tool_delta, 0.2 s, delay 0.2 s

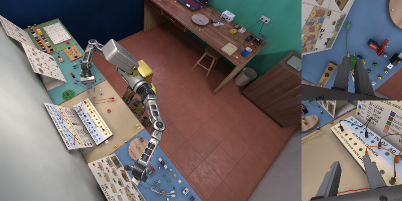R -429 1038 613, 20 53 -82, -97 1 -24, 40. L 18 1011 -24, 8 98 -17, 58 9 81, 11. Base. Camera 1245, 7 88 47, 100 -8 0

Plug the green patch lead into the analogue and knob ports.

R500500500 L517504392505515489489
